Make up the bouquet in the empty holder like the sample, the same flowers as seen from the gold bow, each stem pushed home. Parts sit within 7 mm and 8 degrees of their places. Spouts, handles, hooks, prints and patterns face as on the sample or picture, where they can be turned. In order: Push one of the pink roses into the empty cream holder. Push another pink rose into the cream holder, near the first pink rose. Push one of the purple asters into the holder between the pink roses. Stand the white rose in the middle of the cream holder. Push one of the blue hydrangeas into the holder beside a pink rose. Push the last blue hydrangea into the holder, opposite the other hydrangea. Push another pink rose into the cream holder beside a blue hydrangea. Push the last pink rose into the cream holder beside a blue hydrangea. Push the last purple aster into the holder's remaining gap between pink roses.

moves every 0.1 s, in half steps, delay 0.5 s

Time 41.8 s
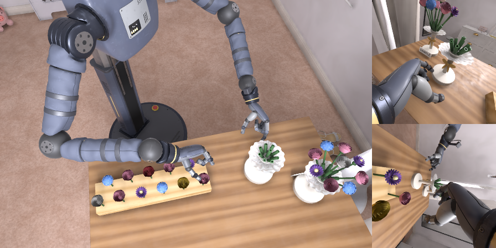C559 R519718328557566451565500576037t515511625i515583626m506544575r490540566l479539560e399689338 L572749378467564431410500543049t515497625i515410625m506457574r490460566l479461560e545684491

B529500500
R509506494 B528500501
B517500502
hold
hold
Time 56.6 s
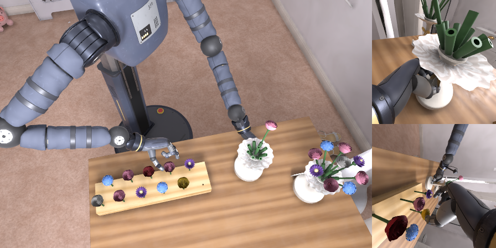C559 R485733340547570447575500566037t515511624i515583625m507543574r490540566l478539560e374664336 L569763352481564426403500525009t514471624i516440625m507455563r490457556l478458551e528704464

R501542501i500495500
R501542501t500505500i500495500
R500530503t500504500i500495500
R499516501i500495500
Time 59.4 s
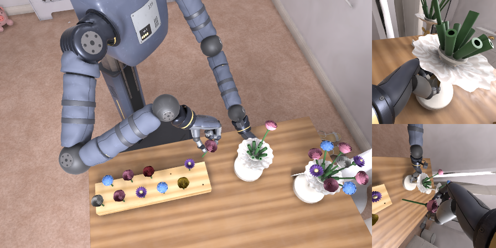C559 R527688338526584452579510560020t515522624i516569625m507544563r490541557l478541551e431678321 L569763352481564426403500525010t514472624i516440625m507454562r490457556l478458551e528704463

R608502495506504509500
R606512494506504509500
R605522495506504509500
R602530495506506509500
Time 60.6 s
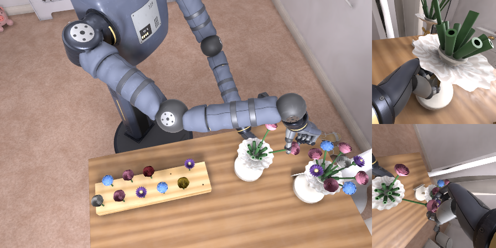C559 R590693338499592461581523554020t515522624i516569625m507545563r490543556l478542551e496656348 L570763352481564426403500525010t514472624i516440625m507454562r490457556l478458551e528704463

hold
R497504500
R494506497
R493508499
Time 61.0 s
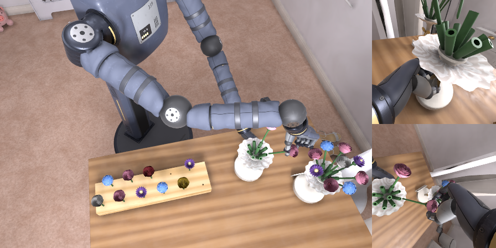C559 R590699339498593462581523553020t516522624i516569625m507545563r490543556l478542551e495658349 L570763352481564426403500525009t514471624i516440625m507454562r490457556l478458551e528704464

R494508503
R496508504
R497506503
hold
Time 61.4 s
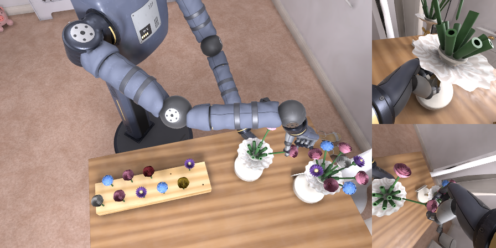C559 R590699339499593462581523553020t516522624i516569625m507545563r490543556l478542551e495659349 L570763352481564426403500525010t514472624i516440625m507454562r490457556l478458551e528704463

hold
hold
R496502504499498501500t501514497i501487497
R493506507t502519495i502483495
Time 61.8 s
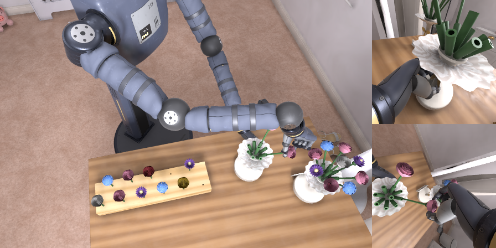C559 R589701339499593462581523553020t515522624i516569625m507545563r490543556l478542551e494661348 L570763352481564426403500525010t514472624i516440625m507454562r490457556l478458551e528704463

R491514508497498503500i502483495
R490520510497498503500t503520495i503481495
R489524511
R487526507
R486526506
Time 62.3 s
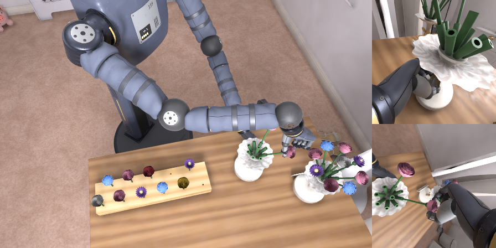C559 R588702340499592462581524554019t515523624i515568625m507545563r490543556l478542551e494662348 L570763352481564426403500525010t514472624i516440625m507454562r490457556l478458551e528704463

R486526506
R489522503
R491516503
hold
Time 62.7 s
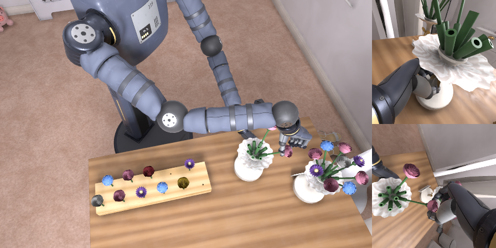C559 R587705342498592460580525554017t514524624i516567625m507545563r490543556l478542551e492665348 L569763352481564426403500525010t514472624i516440625m507454562r490457556l478458551e528704463

R493510501
hold
hold
hold
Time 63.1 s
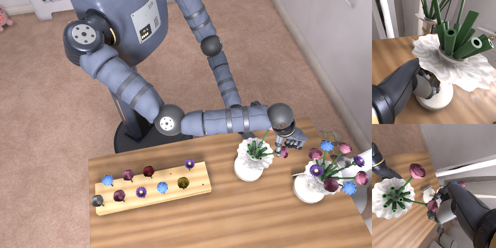C559 R585708342499592460580525554017t514524624i516567625m507545563r490543556l478542551e490667347 L569763352481564426403500525010t514472624i516440625m507454562r490457556l478458551e528704464

R499504499t503510498i501491498
R500500497t501500500i500499500
Rt500499500i500501500
R499498499t499498500i500502500 Lt505481494
R504486496t499497500i500503500
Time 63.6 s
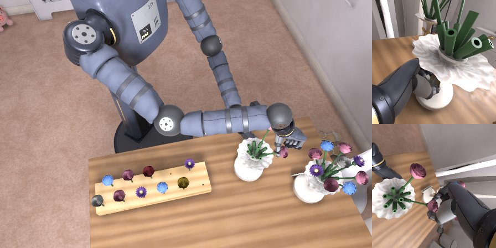C559 R585708342499592460580525554016t513524624i516567625m507545563r490543556l478542551e490668347 L569763352481564426403500525010t514472624i516440625m507454562r490457556l478458551e528704464

R511470492t500493500i500508500m500499503r500499502l500499501
R507450487497498497500t501488500i500514500m500499507r500499504l501497503
R493440484496496493500t502492500i500511500m500498507l500499503
R459458490497494489500t501496500i500505500m500500506r500499506l500500504
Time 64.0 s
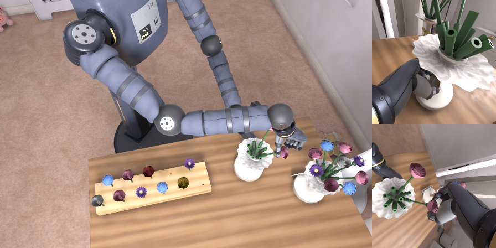C559 R585708342498592461580525554021t514522624i515570625m507545563r490543556l478542551e491667348 L569763352481564426403500525010t514472624i516440625m507454562r490457556l478458551e528704464

R428482498497492489500m500500505l501499505
R407502502496490487500r500499505l500500503
R395508508494488486500r500500502l500500502
R391516512494488486500r500500502l500500502
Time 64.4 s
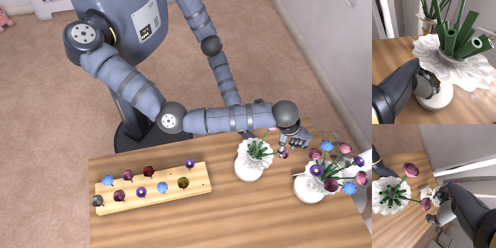C559 R586699339500591459580524555036t514511624i515582625m507543569r490542559l478540553e491663346 L570763352481564426403500525010t514472624i516440625m507454562r490457556l478458551e528704463

R394520512494490486500l501499502
R394524512496490487500
R395528510497488486500
R397534509496488484500
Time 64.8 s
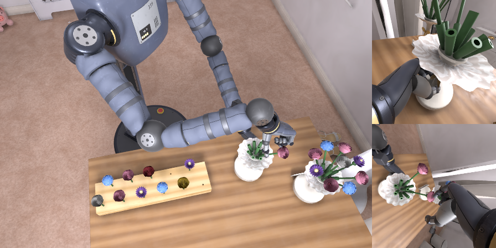C559 R568697339513589456578518560037t515511624i515583625m507543574r490540565l478540558e472675334 L570763352481564426403500525010t514472624i516440625m507454562r490457556l478458551e528704464

R398542511494488486500
R402548509494490486500
R409554508494490486500
R412560508494488486500
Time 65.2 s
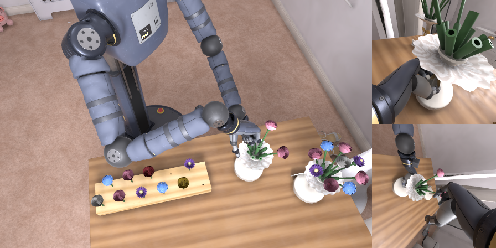C559 R546702341527585455574512566037t515511624i515583625m507543574r490540566l479539560e445684327 L570763352481564426403500525010t514472624i516440625m507454562r490457556l478458551e528704463

R418566505496488484500
R426570505494490486500
R438568505494490486500
R450560504497490489500
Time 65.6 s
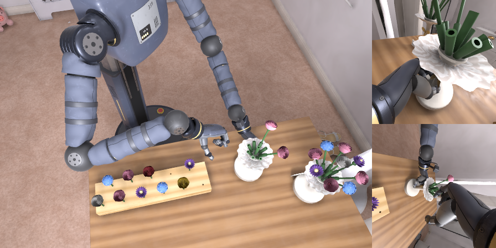C559 R525712343540579454570506572037t515511624i515583625m507543574r490540566l479539560e416684326 L569763352481564426403500525010t514472624i516440625m507454562r490457556l478458551e528704463

R463548503497494491500
R480530503
R493512501499498499500
hold
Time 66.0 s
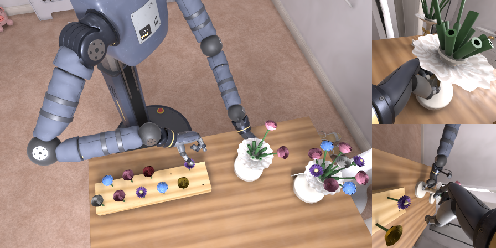C559 R510727344553572455564502577037t515511624i515583625m507543574r490540566l479539560e394676328 L569763352481564426403500525010t514472624i516440625m507454562r490457556l478458551e528704463

hold
hold
R499520501t500505500i499495500
R499540501 Lt506481494
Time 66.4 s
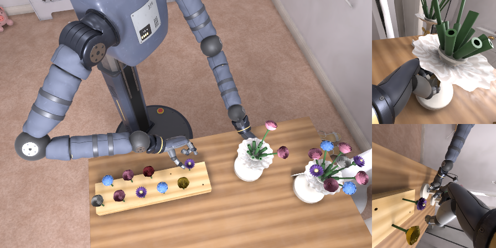C559 R504734344557569456561500579037t515511624i515583625m507543574r490540566l479539560e390674330 L569763352481564426403500525010t514472624i516440625m507454562r490457556l478458551e528704463

R499540501500502500500t500505500i500495500
R499530501t500504500i500495500
R499516501t500503500i500495500
R500504500t500503500i500494500
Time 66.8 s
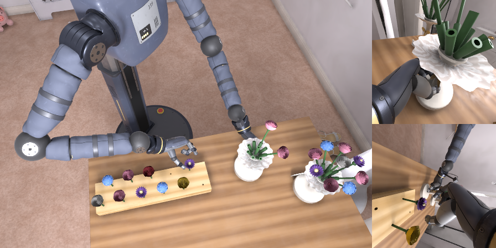C559 R505735344557569456561500579036t515512624i515582625m507543574r490540566l479539560e390675330 L569763352481564426403500525010t514472624i516440625m507454562r490457556l478458551e528704463

Rt500504500i500494500
R499496501t501500500i500498500
R499480501t501504500i501495499r500500499l500500499
R500460500t501509499i502491498m500500497r500500497l500500497
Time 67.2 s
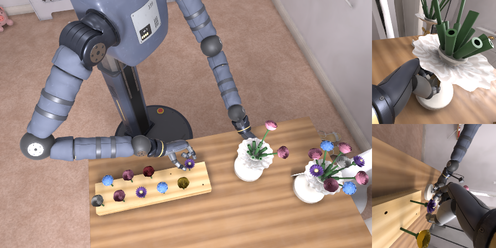C559 R504742344557569455562500579027t515517624i515575625m507543574r490540566l479539560e391679332 L569763352481564426403500525010t514472624i516440625m507454562r490457556l478458551e528704463

R500436500t500510498i501491498
R501414501t500511498i501491498m500500497r500500497l501500497
R513406504500502506500i501491498m500500497r500500497
R531406506497504511500i501490498m500500497l501501498
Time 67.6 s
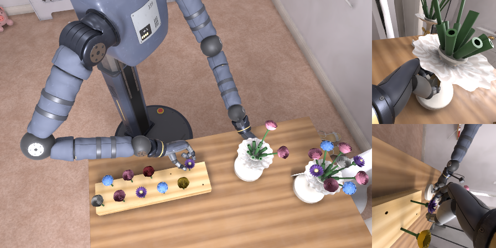C559 R504740344557569455562500579025t515518624i515572626m507543574r490540566l479539559e391678332 L569763352481564426403500525010t515472624i516440625m507454562r490457556l478458551e528704463

R554414509496506513500m500500497r500500497l500500498
R571426512496506513500
R582436515496504513500m500500497r500500497l500500498
R588444515496504513500
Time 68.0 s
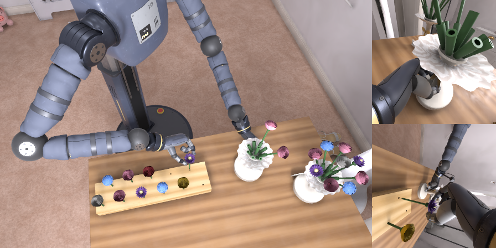C559 R506724345555570455562501578022t515520624i515571625m507544570r490540562l479539556e391670327 L569763352481564426403500525010t515472624i516440625m507454562r490457556l478458551e528704463

R592452516496506513500m500500497r499501498l500501498
R595458516496506513500
R596460518496506513500
R596464518496506513500m500501499r500501499l500501499
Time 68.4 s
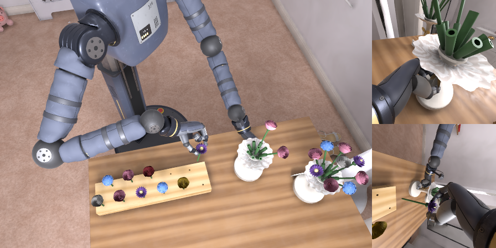C559 R520707347546574451564510576021t515521624i515570625m507544566r491540559l479539553e410680324 L569763352481564426403500525010t515472624i516440625m507454562r490457556l478458551e527704463

R597468519494506511500
R599470518494504511500
R599472518496504513500r500501499l500501500
R599474518496506513500
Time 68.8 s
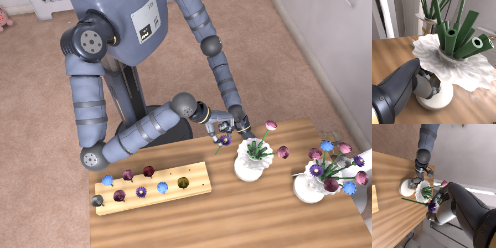C559 R540698350537576447566519573020t515521624i515569625m507544564r490541557l479540552e442685327 L569763352481564426403500525010t515472624i516440625m507454562r490457556l478458551e527704463

R600478516496506513500
R600482516496504510500
R602490515496504510500
R599502515496504510500
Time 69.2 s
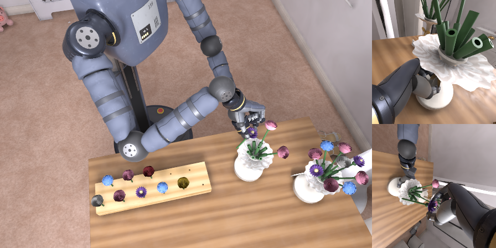C559 R562691353527577443566528569021t515521624i515569625m507545563r490542556l478542551e470678334 L570763352481564426403500525010t515472624i516440625m507454562r490457556l478458551e527704463

R573528512496504510500e559448563
R541550505496504510500e532464538
R510552496e510488507
R490540493500502500500e490506484
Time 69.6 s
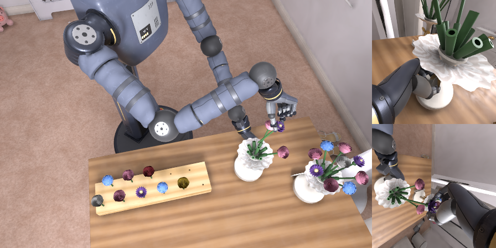C559 R584688357516578439566537565020t515521624i515569625m507545563r490542556l478542551e492665347 L570763352481564426403500525010t515472624i516440625m507454562r490457556l478458551e527704463

R487522496e493506484
R494508497500500500500
hold
hold
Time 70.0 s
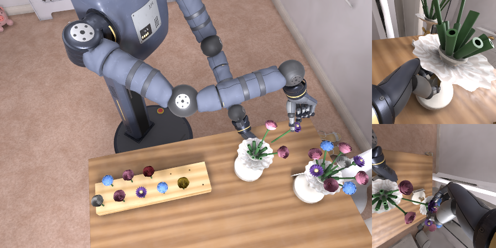C559 R594696359509577436565544562020t515521624i515569625m507545563r490542556l478542551e500656357 L570763352481564426403500525010t515472624i516440625m507454562r490457556l478458551e528704464

hold
R499498501
hold
hold
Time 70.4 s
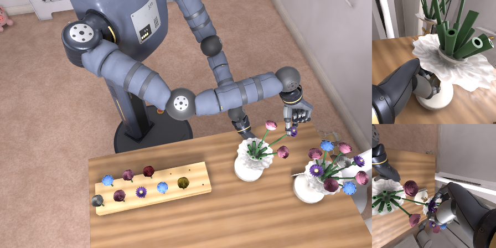C559 R593699358508577436565545562020t515521624i515569625m507545563r490542556l478542551e499657355 L570763352481564426403500525010t515472624i516440625m507454562r490457556l478458551e528704464

R499498501
hold
R499498501
hold
hold
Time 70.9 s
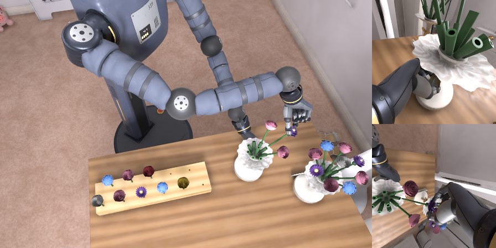C559 R593699358508577436565544562020t515521624i515569625m507545563r490542556l478542551e499657355 L570763352481564426403500525010t515472624i516440625m507454562r490457556l478458551e528704464

R496502499
R496506496
R494510497
R493510499
R494508500
R496506499
Lt504481494
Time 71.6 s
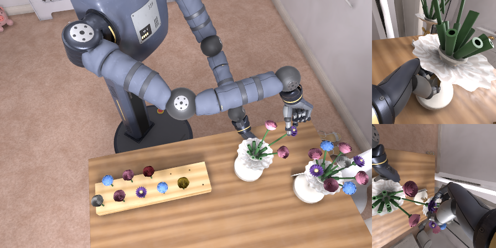C559 R593699358508577436565544562020t515521624i515569625m507545563r490542556l478542551e499658355 L570763352481564426403500525010t515472624i516440625m507454562r490457556l478458551e528704464

R497500500
hold
hold
hold
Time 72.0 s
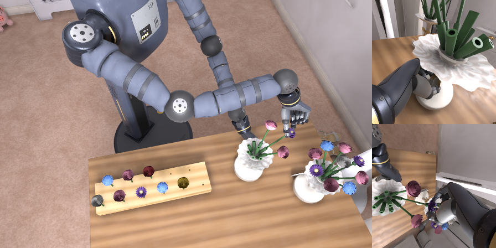C559 R592701357508577436565544562020t515521624i515569625m507545563r490542556l478542551e498659354 L570763352481564426403500525010t515472624i516440625m507454562r490457556l478458551e528704464

hold
R496502501t502514498i502486497
R493508501497500500500t502519496i502482495
R490514501497498500500i502481495r500501500
R487518501497498500500t502519495i503480494
R484524498
R483528497i503481495
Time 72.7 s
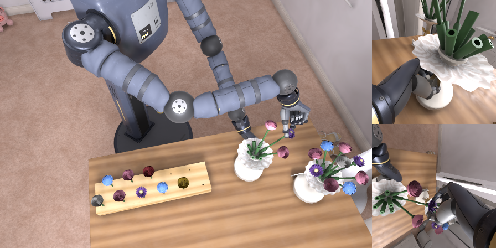C559 R591702357508577436565544562020t515522624i515569625m507545563r490542556l478542551e498659354 L570763352481564426403500525010t514472624i516440625m507454562r490457556l478458551e528704464

R483528494
R486524494
R487520496
R490516496
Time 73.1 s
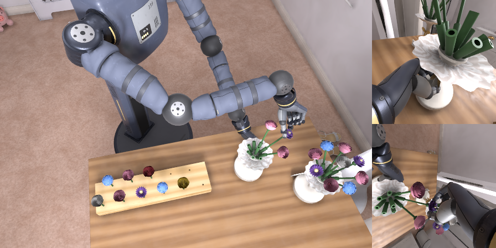C559 R590704358510575435564545562017t514524623i515568625m507545563r490543556l478542551e496662352 L569763352481564426403500525010t514472624i516440625m507454562r490457556l478458551e528704464

hold
hold
hold
R496502499t502509499i502490498
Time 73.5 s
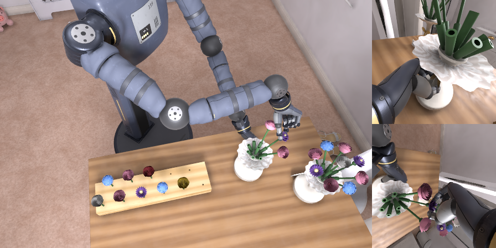C559 R587708357510575435564545562017t514525623i515568625m507545563r490543556l478542551e494665351 L569763352481564426403500525010t514472624i516440625m507454562r490457556l478458551e528704464

R499498499t500499500i500499500
R499498499t500499500i500501500
R499496499t500498500i500502500
R507484501t500497500i500503500
R516468502t500492500i500509500m500499503r500499502l500499501
R514446497497506497500t501488500i501513499m500500506r500500504l501498505
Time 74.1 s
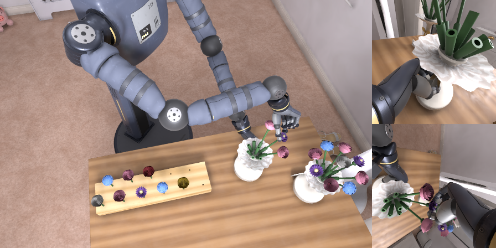C559 R587709357509575435564545562018t514524624i515569625m507545563r490543556l478542551e494665351 L569763352481564426403500525010t514472624i516440625m507454562r490457556l478458551e528704464

R504434487496514496500t501492501i501509500m500499507r500499504l500499503
R473444464494524494500m499500506l501498505
R440466444494530494500m499500505r500497504l500499504
R421482434494530494500i500499500r500498504
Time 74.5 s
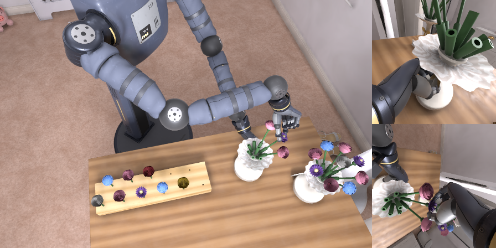C559 R588706357509575435564546562023t514520624i514573626m507545563r490543556l478542551e495663352 L570763352481564426403500525010t514472624i516440625m507454562r490457556l478458551e528704464

R420488433493530493500m500500502r500499504l500500502
R420494436493532493500e440512442
R418496440493532493500l501500501e440510447
R416500443493532493500r500500501e437514453
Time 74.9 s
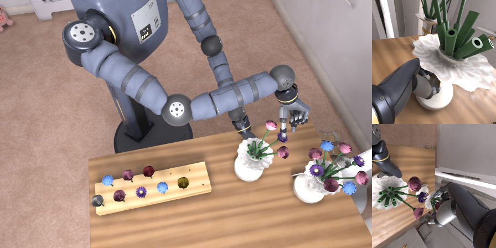C559 R585695351502573432573545551038t515511625i515583626m506544571r490542561l478539556e492660346 L570763352481564426403500525010t514472624i516440625m507454562r490457556l478458551e528704463

R413504446494532494500e438514460
R411508450494530494500
R411510455492530494500
R408512461492532494500
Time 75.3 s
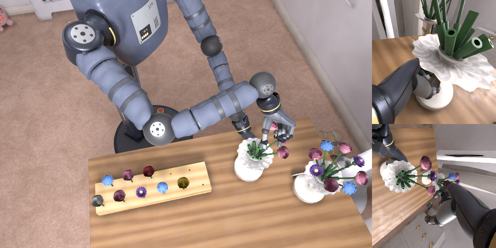C559 R567692337490570429585542530037t515511625i515583625m506544574r490540565l478539559e479663332 L570763352481564426403500525010t514472624i516440625m507454562r490457556l478458551e528704464

R406514464494532494500
R404516468494532494500
R403518472494532494500
R403522475492530494500
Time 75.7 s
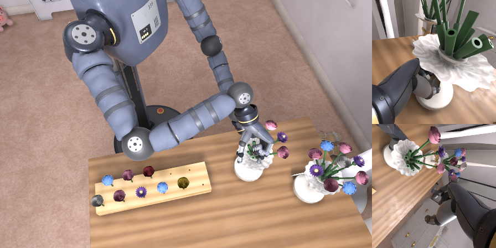C559 R548693325478568430592538508037t515511625i515583625m506544574r490540566l479539559e464666324 L570763352481564426403500525010t514472624i516440625m507454562r490457556l478458551e528704463

R403522478492530494500
R404524482494532494500e429500488
R403524484494532494500
R401526488492532494500
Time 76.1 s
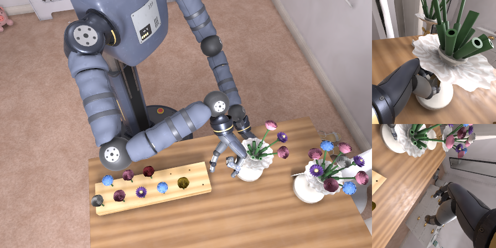C559 R526697317465566434593533483037t515511625i515583625m506544574r490540566l479539559e448670319 L569763352481564426403500525010t514472624i516440625m507454562r490457556l478458551e528704463

R401528491493530493500
R402528492494530494500
R402528492494532494500
R402530492494532494500
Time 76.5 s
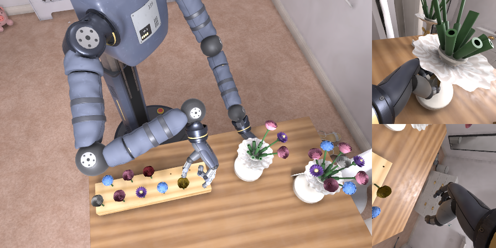C559 R505702313453565440588527460037t515511625i515583625m506544574r490540566l479539559e432670317 L569763352481564426403500525010t514472624i516440625m507454562r490457556l478458551e528704464

R402530492493530493500
R401532494492530494500
R401532494494532494500 Lt505482494
R404532494494532494500
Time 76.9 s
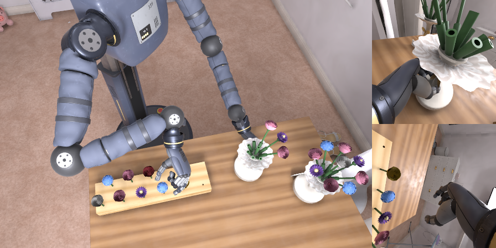C559 R482708311443565449577520440037t515511625i515583625m506544574r490540566l479539559e416669317 L569763352481564426403500525010t514472624i516440625m507454562r490457556l478458551e528704464

R405534492493530493500
R405538492493530493500
R405540492493532493500
R411540492494530494500
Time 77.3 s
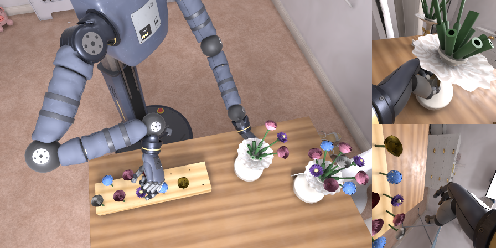C559 R460715309436565460562513422037t515511625i515583625m506544574r490540566l479539559e401662318 L569763352481564426403500525010t514472624i516440625m507454562r490457556l478458551e528704464

R421540491494526494500
R441536491496522496500
R463530494497516497500
R482516498
